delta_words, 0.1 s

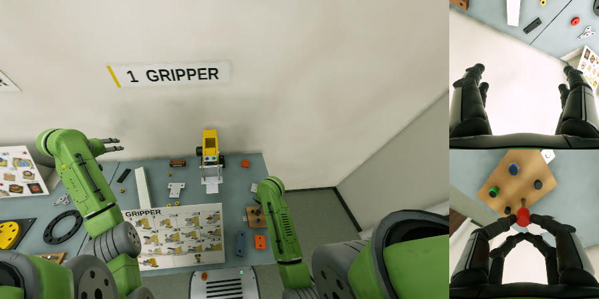R 201 740 299, 15 97 22, -82 0 57, 19, tips 19 -18 146, 18 17 146, -18 6 146, -18 -6 146. L -523 489 410, -37 77 52, -81 0 -58, 126, tips 18 74 147, 18 -74 147, -18 -74 147, -18 74 147. Base. Camera 1587, 0 76 66, 100 0 0

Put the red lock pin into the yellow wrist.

R left 1 up 2 close 18t500532482i500457471m500459467r500541467 L right 0t500500500i500500500r500500500 B500500500
